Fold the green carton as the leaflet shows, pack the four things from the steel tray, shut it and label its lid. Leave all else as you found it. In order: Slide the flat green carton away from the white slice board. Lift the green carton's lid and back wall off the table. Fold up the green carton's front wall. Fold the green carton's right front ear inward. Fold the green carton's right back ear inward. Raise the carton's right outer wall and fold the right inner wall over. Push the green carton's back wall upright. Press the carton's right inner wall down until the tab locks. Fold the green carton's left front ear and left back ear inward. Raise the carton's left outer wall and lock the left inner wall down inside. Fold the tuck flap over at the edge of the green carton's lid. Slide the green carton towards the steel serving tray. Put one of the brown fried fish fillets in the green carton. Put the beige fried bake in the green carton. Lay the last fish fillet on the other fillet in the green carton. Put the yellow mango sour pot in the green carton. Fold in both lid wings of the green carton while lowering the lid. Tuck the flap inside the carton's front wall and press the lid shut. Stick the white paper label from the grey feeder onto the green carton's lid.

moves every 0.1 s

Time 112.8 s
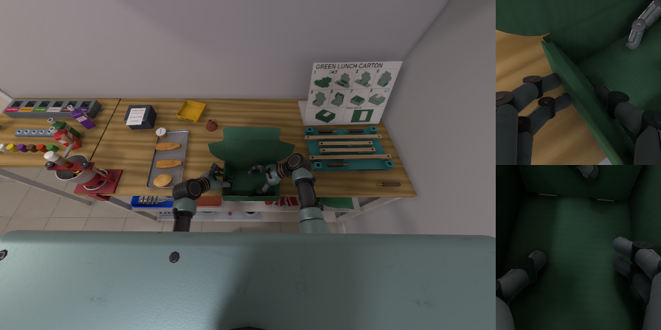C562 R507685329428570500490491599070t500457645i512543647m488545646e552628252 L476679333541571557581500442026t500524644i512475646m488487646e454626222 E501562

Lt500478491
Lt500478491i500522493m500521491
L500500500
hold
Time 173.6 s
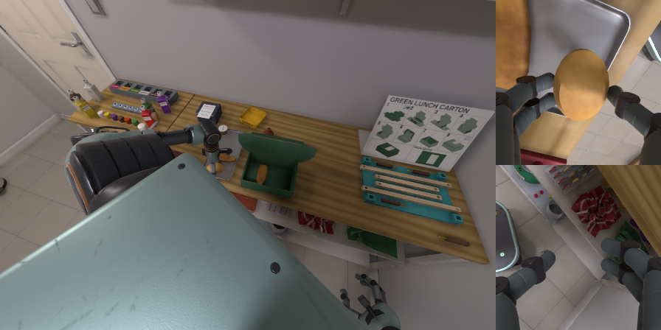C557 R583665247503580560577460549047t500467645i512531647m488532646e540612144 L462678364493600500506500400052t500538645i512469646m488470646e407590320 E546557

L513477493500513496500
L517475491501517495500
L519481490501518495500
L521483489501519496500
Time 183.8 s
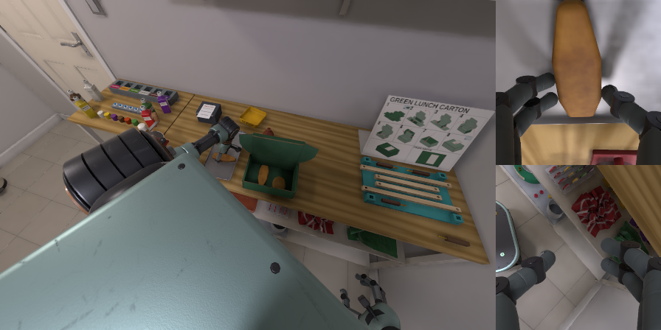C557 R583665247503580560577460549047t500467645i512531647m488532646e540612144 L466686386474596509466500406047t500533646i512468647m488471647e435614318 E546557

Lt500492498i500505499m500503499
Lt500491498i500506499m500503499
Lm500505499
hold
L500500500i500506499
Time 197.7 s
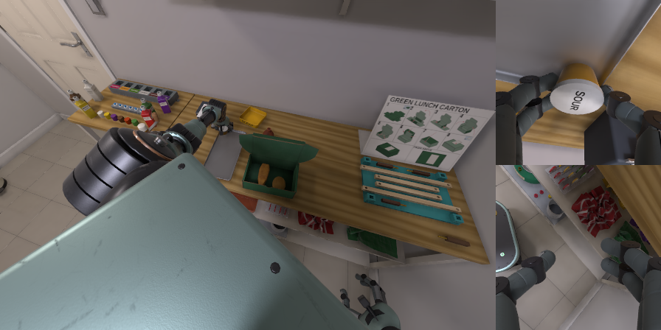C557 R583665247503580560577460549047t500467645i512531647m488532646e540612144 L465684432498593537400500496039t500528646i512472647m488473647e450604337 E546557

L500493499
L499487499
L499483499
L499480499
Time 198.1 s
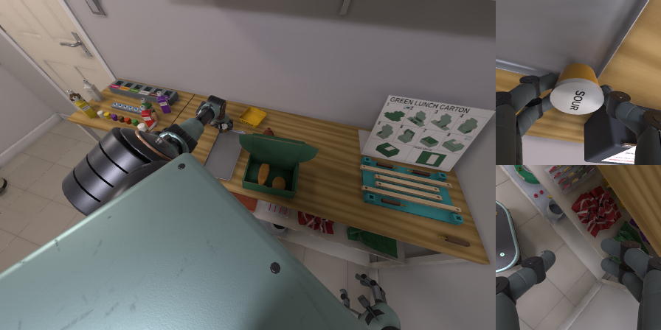C557 R583665247503580560577460549047t500467645i512531647m488532646e540612144 L465679432498593537400500496039t500528646i512472647m488473647e447604336 E546557

L500482498
L500488499
L500495499
hold
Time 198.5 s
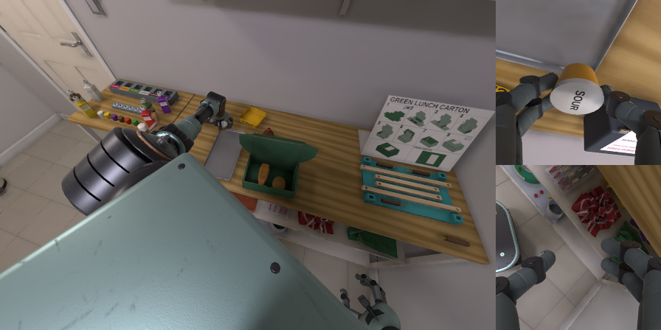C557 R583665247503580560577460549047t500467645i512531647m488532646e540612144 L465676432498593537400500496039t500528646i512472647m488473647e445603336 E546557

hold
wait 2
L499498498
hold
L499498499
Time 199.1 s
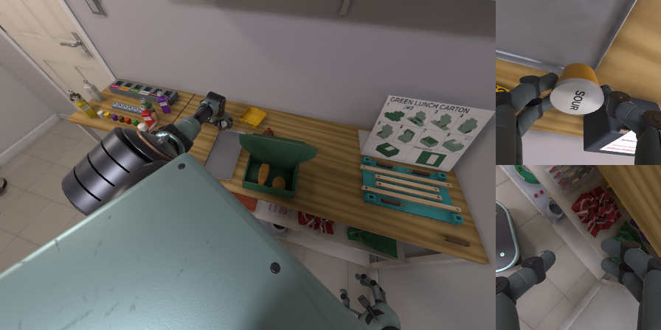C557 R583665247503580560577460549047t500467645i512531647m488532646e540612144 L465676432498593537400500496039t500528646i512472647m488473647e444603336 E546557

hold
hold
hold
L498493484501501500500
L497488469502502500500
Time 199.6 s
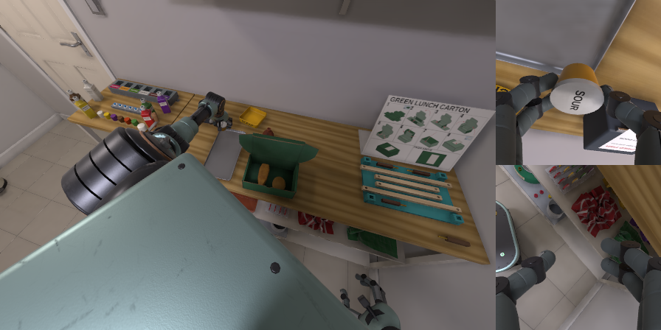C557 R583665246503580560577460549047t500467645i512531647m488532646e539612143 L464674428498592538400500497039t500528646i512472647m488473647e441603334 E546557

L497487457503503500500
L498489451503503500500
L500490445503504500500
L502490445503504500500
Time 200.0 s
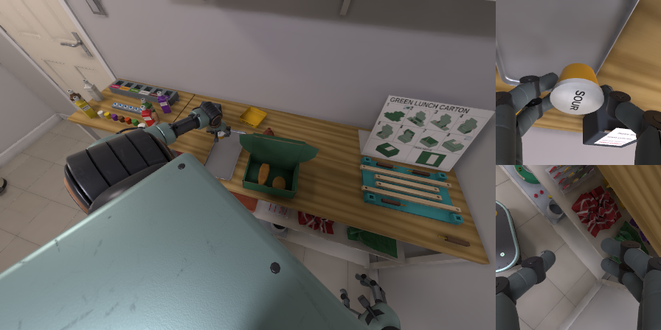C557 R583665247503580560577460549047t500467645i512531647m488532646e540612144 L465670408500590543400499502039t500528646i512472647m488473647e419598325 E546557

L505490444503504500500
L507489447502504500500
L511487446502505500500
L516485448501505500500
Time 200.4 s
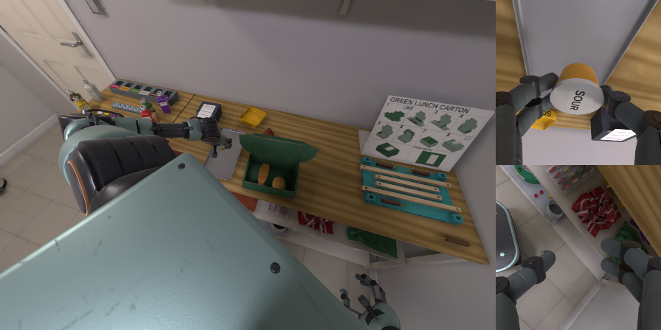C557 R583665247503580560577460549047t500467645i512531647m488532646e540612144 L469665386503589546400499508039t500528646i512472647m488473647e405580325 E546557

L522485452501504500500
L527485456501504500500
L531486462500504500500
L533488471500504501500
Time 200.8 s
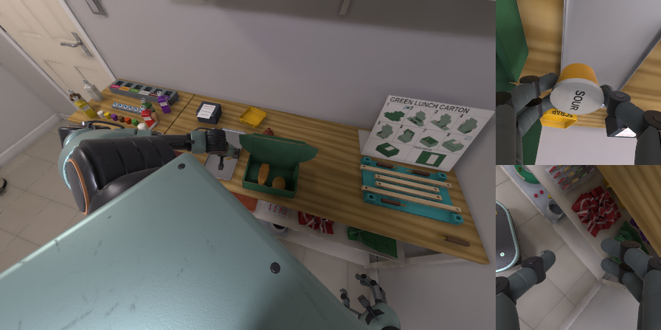C557 R583665247503580560577460549047t500467645i512531647m488532646e540612144 L480660369505588547401498514039t500528646i512472647m488473647e404584320 E546557

L535490476500503501500
L538493481499502500500
L540495486498502500500
L542497488498502500500
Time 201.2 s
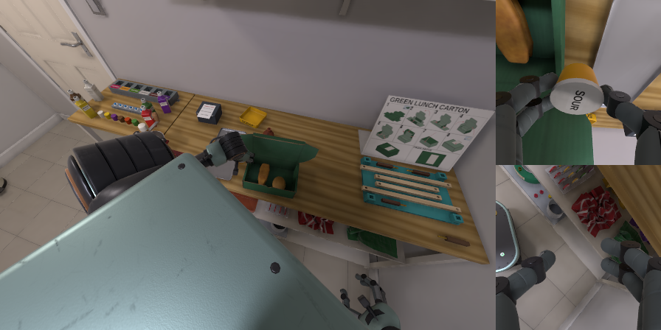C557 R583665247503580560577460549047t500467645i512531647m488532646e540612144 L496657363506589545402498517039t500528646i512472647m488473647e420614301 E546557

L545499490498502500500
L548501492498502500500
L551502495497502500500
L553504496497502500500
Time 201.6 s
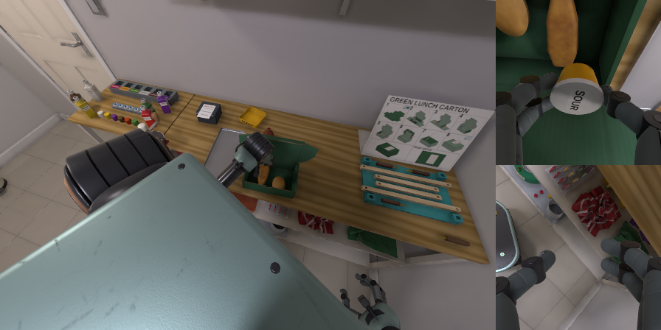C557 R583665247503580560577460549047t500467645i512531647m488532646e540612144 L517658360507591541402499520039t500528646i512472647m488473647e452630287 E546557

L554506498497501500500
L552509500497501500500
L545514502497501499500
L535521503498501499500
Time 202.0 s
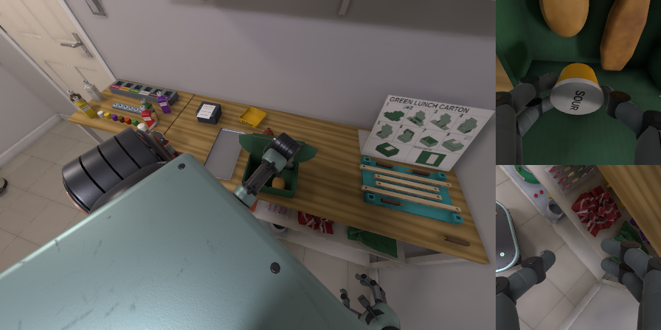C557 R583665247503580560577460549047t500467645i512531647m488532646e539612144 L537663361508593537402499522039t500528646i512472647m488473647e477629283 E546557

L520530504
L507536504
L499537504
L498533503
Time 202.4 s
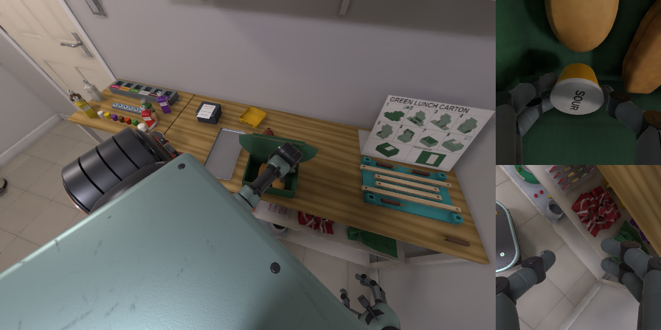C557 R583665247503580560577460549047t500467645i512531647m488532646e539612144 L541678362508593537402500522039t500528646i512472647m488473647e480629285 E546557

L499524502
L499517501
L499507500
hold
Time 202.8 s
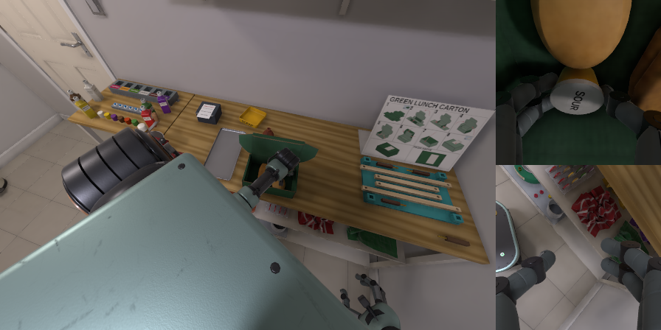C557 R583665247503580560577460549047t500467645i512531647m488532646e539612144 L541685363508593537402500522039t500528646i512472647m488473647e479629286 E546557

hold
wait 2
L499499500
L499500500
hold
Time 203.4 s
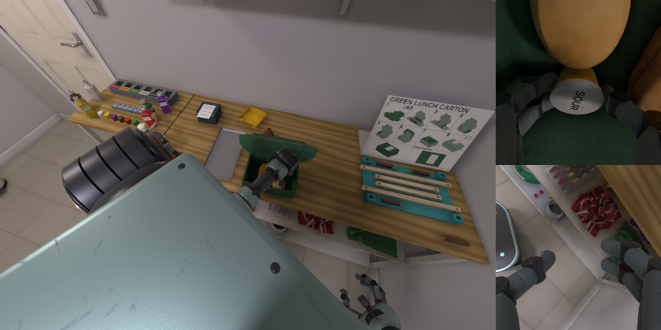C557 R583665247503580560577460549047t500467645i512531647m488532646e539612144 L541685363508593537402500522039t500528646i512472647m488473647e479629286 E546557

L499499500
hold
Ri500499500 Lt500494499
R506491503500498504500t500505500i500495500m500496500 Lt500497499i500503499m500503499
R518477508499494510500 Lt500501500i500499500m500499500
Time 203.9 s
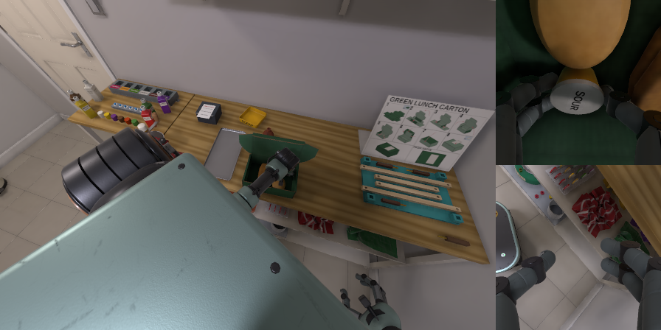C557 R584663247501580560578461550046t500468645i512530647m488531646e544612144 L541685363508593537402500522039t500528646i512472647m488473647e480629286 E546557

R527468511497491514500m500496500 Lt500502500i500498500m500498500
R531465511497491516500t500501500i500499500m500499500 Lt500503500i500497500m500497500
R529465511497491516500t500505499i500496499m500496500 L500490499t500503500i500496500m500496500
R527465512497491516500t500501500i500499500m500498500 L498476497t500507500i500493500m500493500
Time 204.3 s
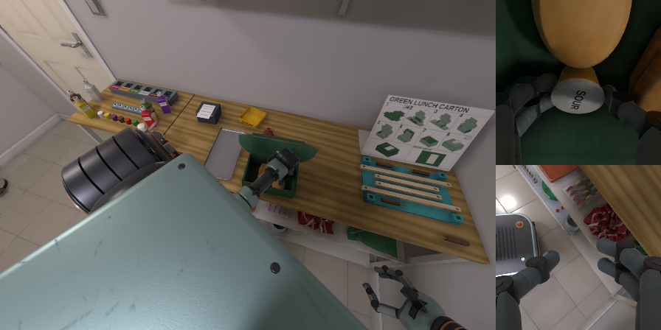C557 R595650252476580555577481561038t500472645i512526646m488528646e576609148 L541683363508593537402500522045t500532646i512469647m488470647e479629286 E546557

R525465512497491516500t500504500i500497500m500498500 L495462493499500499500i500495500
R526465512497491516500t500499501i500501501 L493453489498499499500
R519473509498493512500i500501500 L488458484495498496500
R508486505 L481469481490496492500
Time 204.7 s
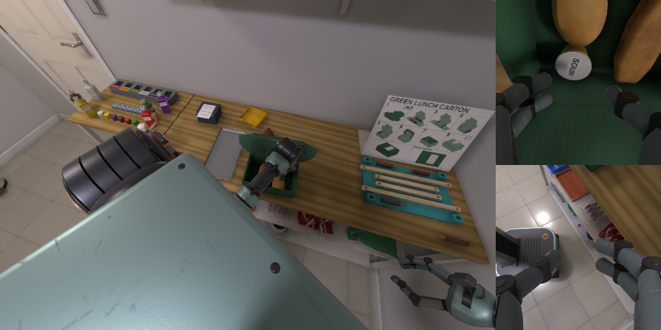C557 R605637256453575547571499571035t500474646i512525647m488526646e589612164 L539666358511593534402503521056t500537646i512464647m488464647e478629283 E546557

Rt500499500 L476480479487495490500
L476484480486494490500t500499500i500501500m500501500
L479486482485493491500t500495500i500505500m500505500
L483486484484492492500
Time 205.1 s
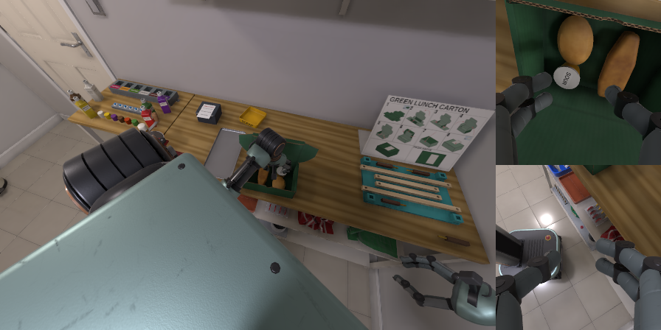C557 R606636257452574547570500571036t500473646i512526646m488526646e591612165 L530659350522596517403520510054t500536646i512465647m488465647e463630289 E546557

L486486486484491494500t500495500i500505500m500505500
L487486486484491495500t500495500i500505500m500505500
L488486486483491495500t500495500i500505500m500505500
L489486487483491496500t500496499i500503499m500503499
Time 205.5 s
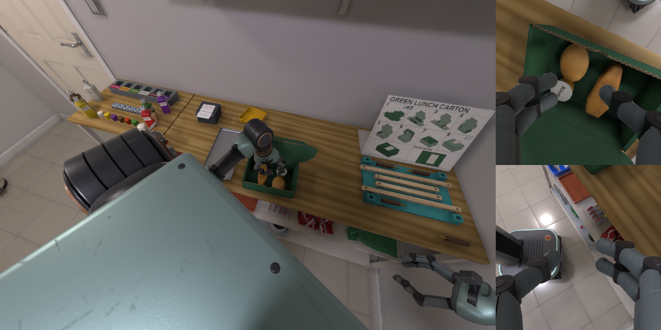C557 R606636257452574547570500571036t500473646i512526646m488526646e590612165 L525653343529596499405529492042t500530646i512471647m488471647e448627300 E546557

L490486488484490497500t500493498i500505499m500505499
L491486488485490498500t500498500i500502500m500502500
L492487489485489498500t500496500i500503500m500503500
L492487489484489499500t500502501i500499501m500499501
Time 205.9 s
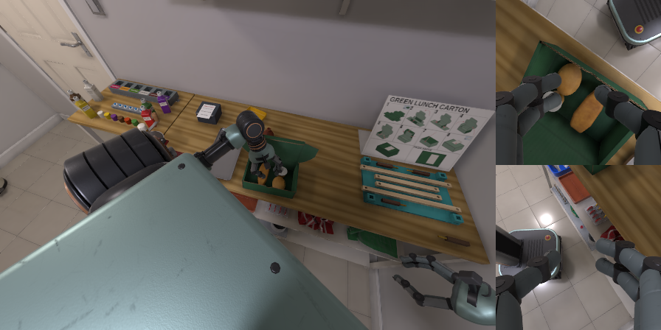C557 R606636257453574547571500571036t500473646i512526646m488526646e590612165 L522648338534593482408528471034t500526645i512475646m488475646e438620309 E546557

L492487489484489499500i500499500m500499500
L492488490484489499500
L492488490485489499500
L492488490485489500500
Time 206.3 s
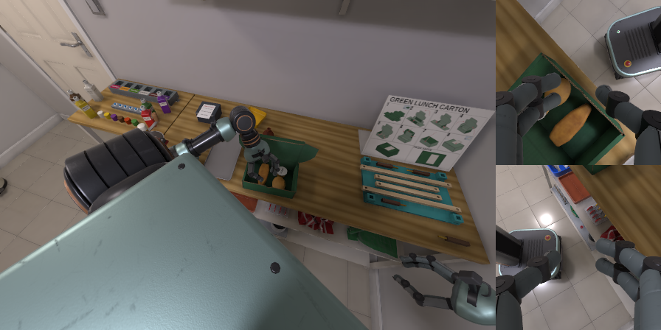C557 R606636257453574547571500571036t500473646i512526646m488526646e590612165 L519643333539586468415520451036t500527645i512474646m488474646e428612316 E546557

L492488489485489500500
L492489490485489501500
L491489490485489501500
L491490490486489500500
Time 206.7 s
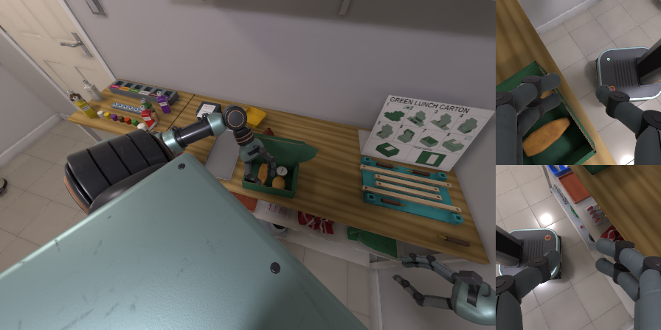C557 R606636257453574547571500571036t500473646i512526646m488526646e590612165 L516638329544579457424507435036t500527645i512474646m488474646e418601322 E546557

L493493492489492500500
L496496496495496500500
hold
hold
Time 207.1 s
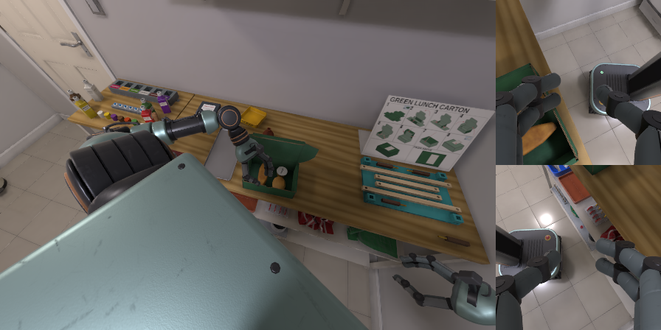C557 R606636257453574547571500571036t500473646i512526646m488526646e590612165 L514636327547574453430500429036t500527645i512474646m488474646e413593325 E546557

hold
hold
hold
R499499498
hold
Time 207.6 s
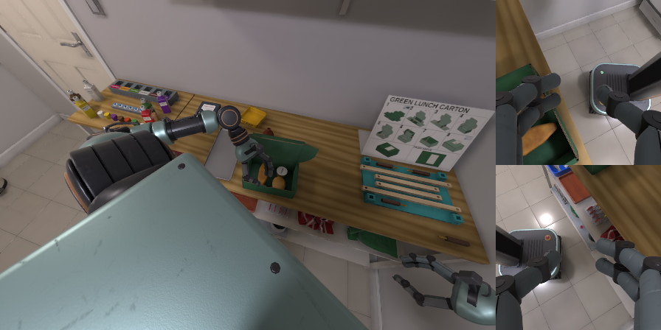C557 R606636257453574547571500571036t500473646i512526646m488526646e590612165 L514636327547574453430500429036t500527645i512474646m488474646e413593324 E546557

hold
R500499499
B501500504
B504500514
B509500529
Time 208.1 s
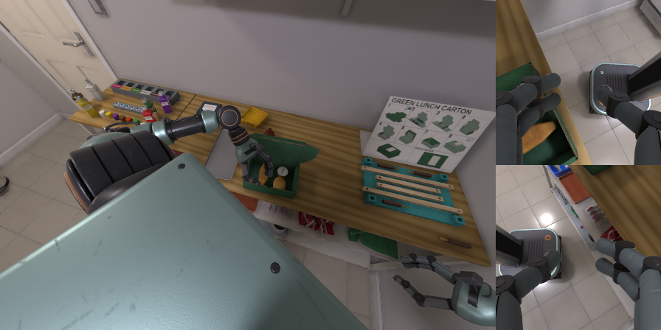C557 R606636257453574547571500571036t500473646i512526646m488526646e591612165 L514636327547574453429500429036t500527645i512474646m488474646e413593325 E546557

B513500543
B517500554
B519500564
B522500571
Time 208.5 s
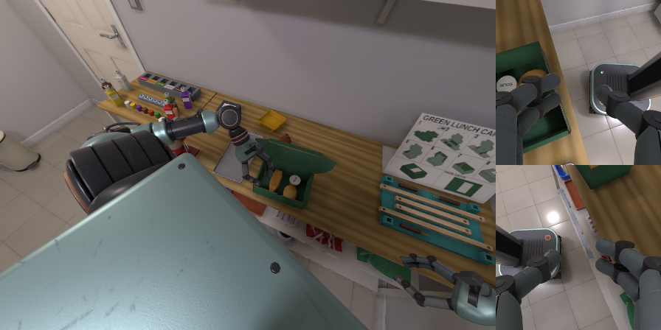C557 R606636257453574547571500571036t500473646i512526646m488526646e590612165 L514636327547574453430500429036t500527645i512474646m488474646e413593325 E546557

B522501573
B522501575
B522501575
B521500569
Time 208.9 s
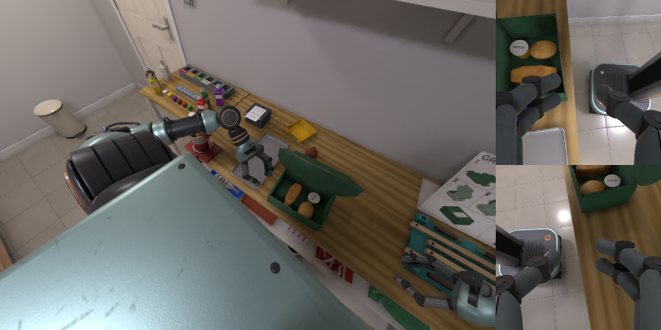C557 R606636256452574547570500571036t500473646i512526646m488526646e590612165 L514636327547574453430500429036t500527645i512474646m488474646e413593324 E546557

B519500561
B515500551
L499499498 B511500538
B506500524
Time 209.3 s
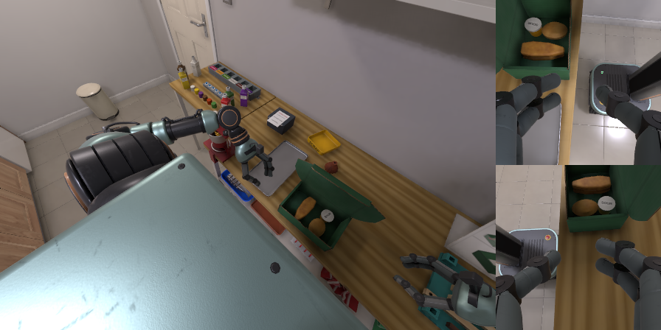C557 R606636256452574547570500571036t500473646i512526646m488526646e590612164 L514636326547574453430500429036t500527645i512474646m488474646e412592324 E546557

hold
hold
hold
hold
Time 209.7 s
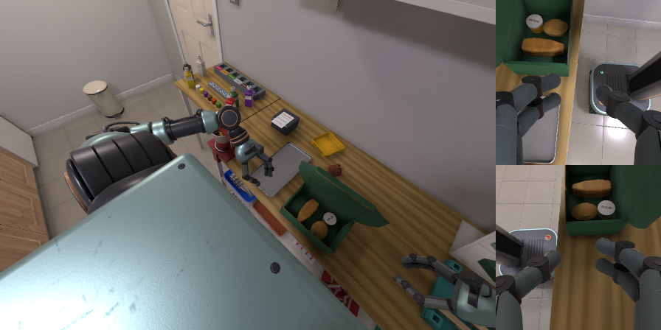C557 R606636256453574547570500571036t500473646i512526646m488526646e591612165 L514636327547574453429500429036t500527645i512474646m488474646e413592325 E546557

hold
hold
hold
hold
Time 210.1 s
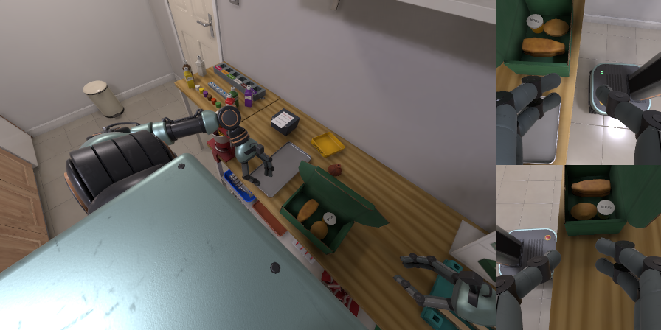C557 R606636256453574547571500571036t500473646i512526646m488526646e590612165 L514636327547574453430500429036t500527645i512474646m488474646e413593324 E546557

hold
hold
hold
R500502499 L499502499
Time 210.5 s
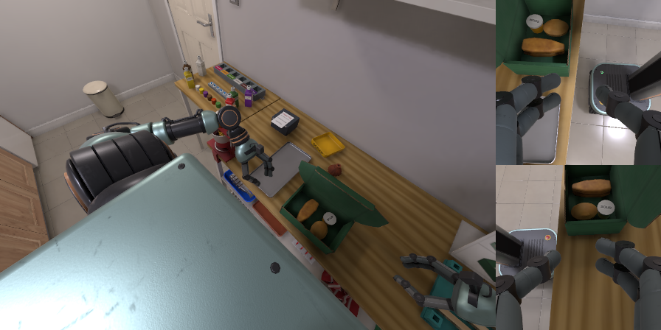C557 R606636256453574547570500571036t500473646i512526646m488526646e590612165 L514636327547574453430500429036t500527645i512474646m488474646e413593324 E546557

R499509499e500510501 L499509499e501511499
R499517499e500519501 L499517499e501519500
R499519500e501523501 L500519499e500522502
R500516500e501519501 L500516500e500518502
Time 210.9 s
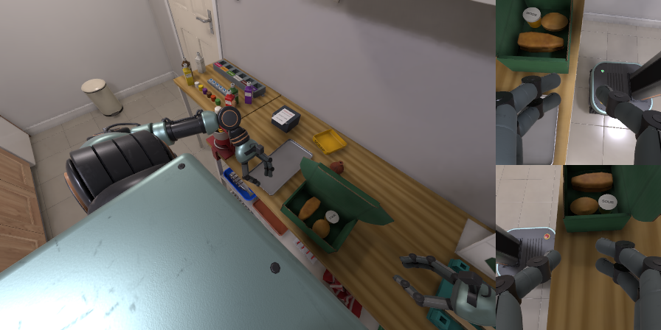C557 R606636257453574547571500571036t500473646i512526646m488526646e590611165 L514636327547574453430500429036t500527645i512474646m488474646e413592324 E546557

R500509499e501511500 L499509500e500510501
L499502499
hold
hold
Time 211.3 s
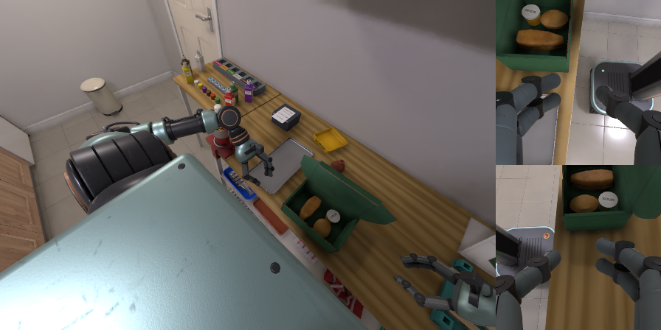C557 R606636256453574547570500571036t500473646i512526646m488526646e591612165 L514636327547574453429500429036t500527645i512474646m488474646e413592325 E546557

hold
hold
E488501
E463505
E429510
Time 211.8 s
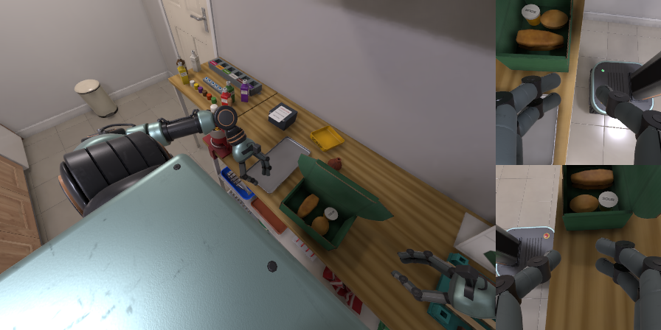C557 R605636261450574545567500574036t500473646i512526646m488526646e594611169 L510636327550574455433500426036t500527645i512474646m488474646e409593320 E543557

R499499499 E398514
E378517
E376517
E390515
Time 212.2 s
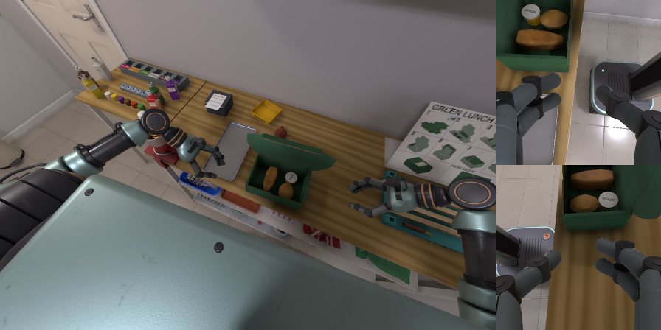C561 R582635305436574518528500596036t500473646i512526646m488526646e613610217 L468635322564574482472500404036t500527645i512474646m488474646e380591271 E517561

E421511
hold
hold
hold
